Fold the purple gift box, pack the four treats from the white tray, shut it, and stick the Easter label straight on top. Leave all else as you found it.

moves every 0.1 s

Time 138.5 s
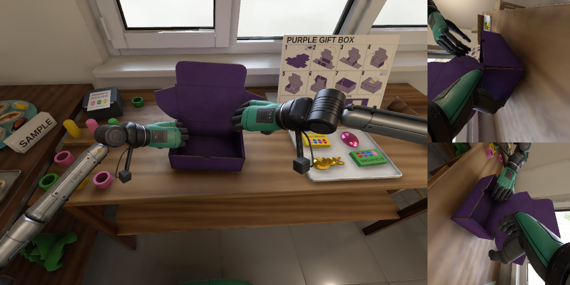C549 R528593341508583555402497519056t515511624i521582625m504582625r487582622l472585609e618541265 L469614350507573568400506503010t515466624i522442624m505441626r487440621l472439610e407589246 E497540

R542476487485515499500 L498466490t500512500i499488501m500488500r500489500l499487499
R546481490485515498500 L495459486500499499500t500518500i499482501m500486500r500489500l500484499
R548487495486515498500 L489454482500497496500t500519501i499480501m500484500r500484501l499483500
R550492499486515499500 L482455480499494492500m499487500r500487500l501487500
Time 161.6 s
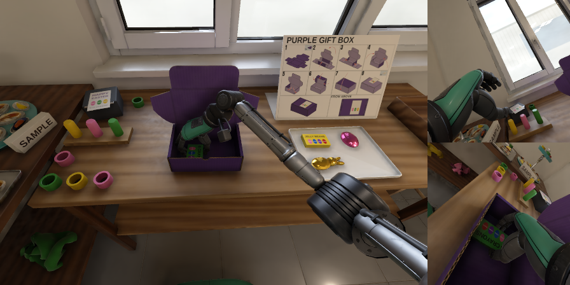C549 R484621342500600500400500499051t515514624i524580625m506579625r490543556l478542551e560582281 L392559302525552581504583445055t515488624i521418626m504418626r487417621l473415609e406573173 E497540

R500501500t500499500i500501500m500502500r500499500
Rt500498500i500502500m500502500
Rt500498500i500503500m500503500
Rt500496500i500504500m500504500
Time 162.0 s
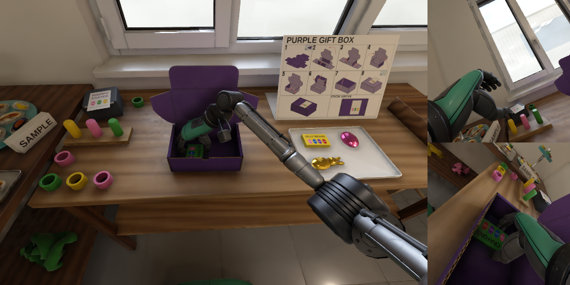C549 R484621342500600500400500499055t515512624i524582625m506582625r490542556l478542551e560582281 L392559302525553581504583445055t515488624i521418626m504418626r487417621l473415609e406573173 E497540

Ri500503500m500505500
Rt500496500
Rt500499500m500503500
hold
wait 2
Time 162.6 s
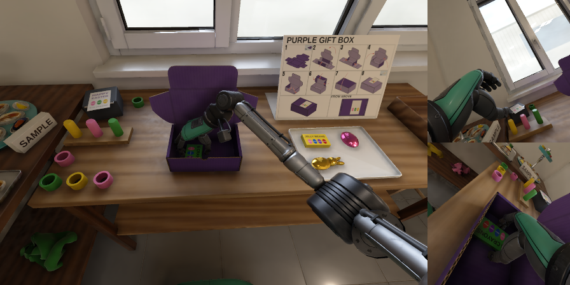C549 R484621342500600500400500499062t515509624i524585625m506586625r490542556l478542551e560582281 L392559302525552581504583445055t515488624i521418626m504418626r487417621l473415609e406573173 E497540

hold
Rm500499500
R501499500m500498500
hold
Rr500499502l500499501
hold
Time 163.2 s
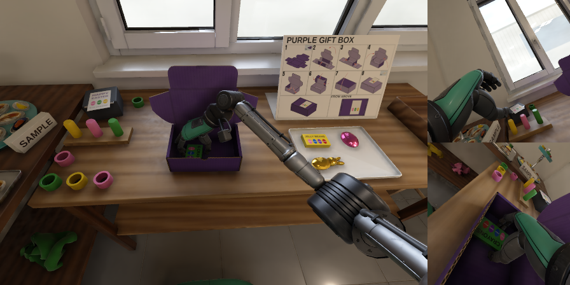C549 R484621342500600500400500499061t515509624i524585625m506585625r490541557l478541551e560582281 L392559302525552581504583445055t515488624i521418626m504418626r487417621l473415609e406573173 E497540

Rr500499503l500499503
R500498499r499501505l501499506
R500486499r500500506
R500471500t500497500i500503500m500503500
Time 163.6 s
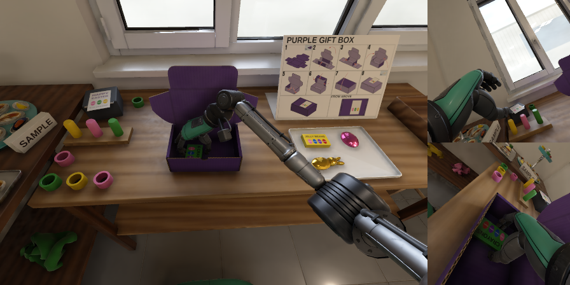C549 R484619342500600500400500499061t515509624i524585625m506585625r490541562l479540556e560581281 L392559302525553581504583445055t515488624i521418626m504418626r487417621l473415609e406573173 E497540

R501461500t500496500i500504500m500505500r500499503l500500502
R504459498m500504500r500500502l500500502
R514457496500504500500
R527456496500510500500r500500501
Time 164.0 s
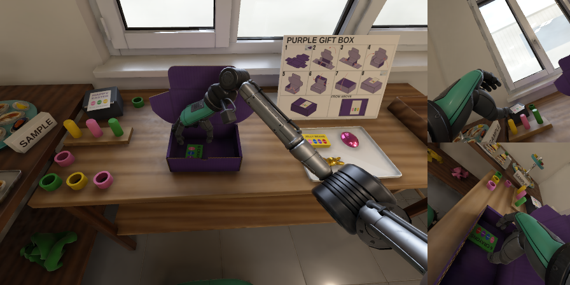C549 R486603341500600501400500500068t515505624i524589625m506589625r490540565l479540559e563578284 L393559302525552581504583445055t515488624i521418626m504418626r487417621l473415609e406573173 E497540

R542467495499515500500l500499501
R551480495499519500500
R557491495499521499500
R558496495500521499500
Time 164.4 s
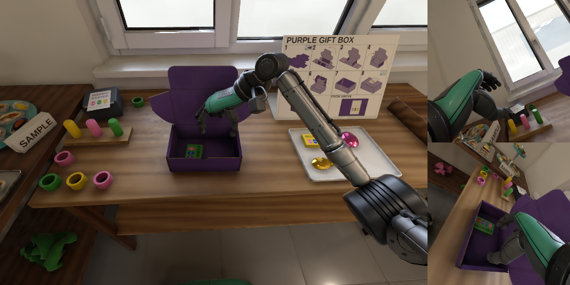C549 R505593340500600500403500525069t515505624i524589625m506589625r490540566l478539560e578580278 L392559302525552581504583445055t515488624i521418626m504418626r487417621l473415609e406573173 E497540

R558499495500521500500
R558500496500521500500
R559500499499521500500
R559500502499520499500
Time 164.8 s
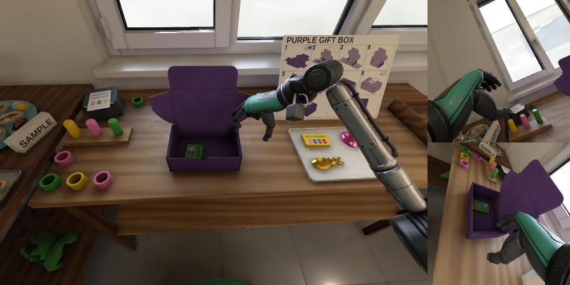C549 R529593339500600500415499553069t515505624i524589625m506589625r490540566l478539560e594581266 L392559302525552581504583445055t515488624i521418626m504418626r487417621l473415609e406573173 E497540

R558500506500520499500
R557500509500521499500
R557501512500521500500
R557501514500521500500
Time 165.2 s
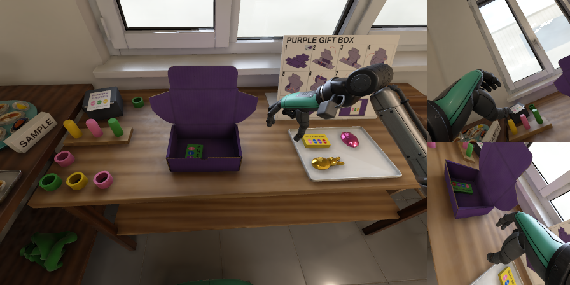C549 R553593342500600500434500575069t515505624i524589625m506589625r490540566l478539560e604579257 L392559302525552581504583445055t515488624i521418626m504418626r487417621l473415609e406573173 E497540

R557501515500521500500
R556501515500521499500e509496490
R556502515500521499500
R555503514500521500500
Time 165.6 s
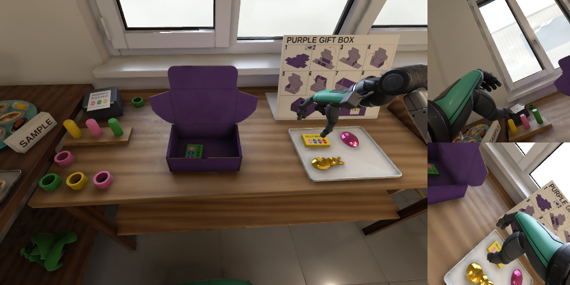C549 R576594348500600500459500591069t515505624i524589625m506589625r490540566l478539560e608576253 L392559302525552581504583445055t515488624i521418626m504418626r487417621l473415609e406573173 E497540

R549508513500521500500
R541514511500521499500
R528519508500521499500
R516521504501519499500
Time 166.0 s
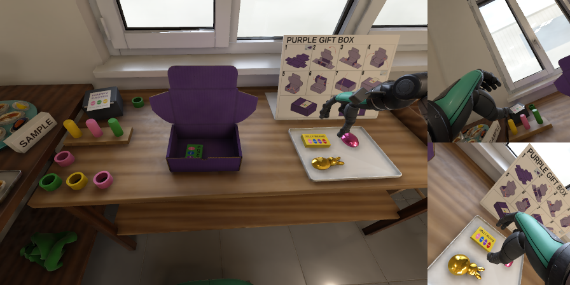C549 R593599353500600499487501599069t515505624i524589625m506589625r490540566l478539560e609576251 L392559302525552581504583445055t515488624i521418626m504418626r487417621l473415609e406573173 E497540

R506516502501512499500
hold
R500500500500501500500
hold
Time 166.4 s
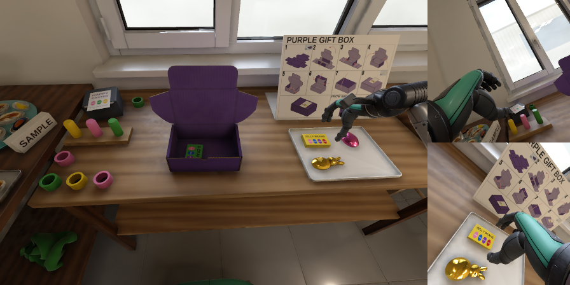C549 R594603354500600500498500600069t515505624i524589625m506589625r490540566l478539560e608578249 L392559302525552581504583445055t515488624i521418626m504418626r487417621l473415609e406573173 E497540

hold
R493513507500501500500
R487527512
R488537511500501500500
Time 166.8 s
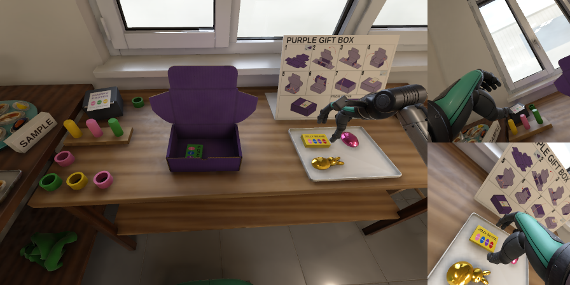C549 R592608356500600500499500600069t515505624i524589625m506589625r490540566l478539560e606580251 L392559302525552581504583445055t515488624i521418626m504418626r487417621l473415609e406573173 E497540

R494537506t500503500i500498500m500497500
R498529502t500504500m500498500l500500499
R500518500t500508500i500496500m500496500r500500497l501501498
R500508500t500501500i500499500m500499500r500500501l501500500
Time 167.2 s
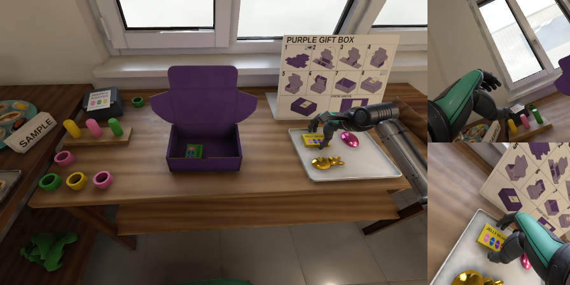C549 R590620357500600500499500600063t515509624i524587625m506586625r490540565l479539559e603583250 L392559302525553581504583445055t515488624i521418626m504418626r487417621l473415609e406573173 E497540

Ri500499500r500500501
Rl500500501
Rt500503500i500497500m500497500
Rt500505500i500495500m500495500
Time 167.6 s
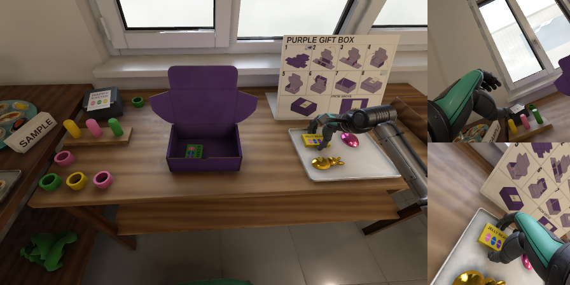C549 R590621357500600500499500600059t515510624i524584625m506584625r490540566l479539560e603583250 L392559302525552581504583445055t515488624i521418626m504418626r487417621l473415609e406573173 E497540

Rm500495500
Rt500504500i500495500m500495500
Rt500504500i500495500m500495500
Rt500504500i500495500m500495500
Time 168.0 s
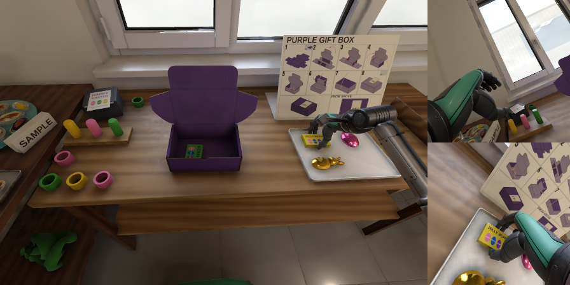C549 R590621357500600500499500600050t515514625i524579626m506579625r490540566l479539560e603583250 L392559302525552581504583445055t515488624i521418626m504418626r487417621l473415609e406573173 E497540

Rt500499500i500495500m500499500
Rt500504500i500499500m500499500r500500499
Rt500509499i500498499m500497499r500500497l500500498
Rt501511499
Ri499496500m500495499r500500497l501500497
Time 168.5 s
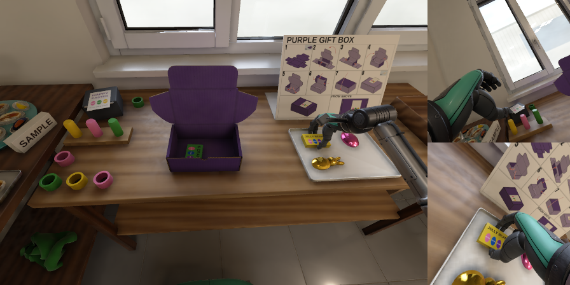C549 R590621357500600500499500600048t515515624i524578625m506578625r490540564l479539558e603583250 L392559302525552581504583445055t515488624i521418626m504418626r487417621l473415609e406573173 E497540

Ri499495500r500500497
Rr500500497l501501497
Rr500500497
hold
Rt500509499r500500497l500500498
